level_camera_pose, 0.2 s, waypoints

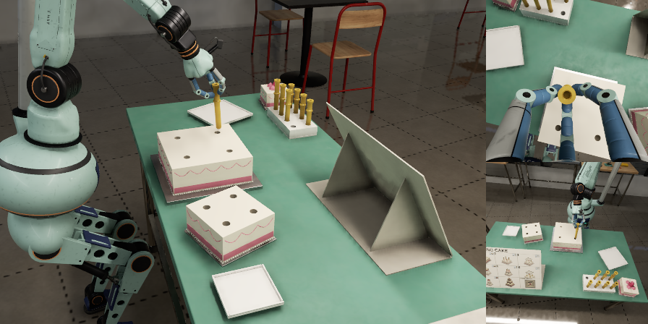R -79 536 1374, 42 87 27, 10 26 -96, 14, tips 0 -16 146, 14 8 146, -11 6 145. Base. Camera 779, 1 50 87, 100 -1 0
R480634594542587527510526404014t500500500i500500500m500500500 B500500500

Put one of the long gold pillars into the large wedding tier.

R481636593538588528513525404000t500509495i490490493m505497498
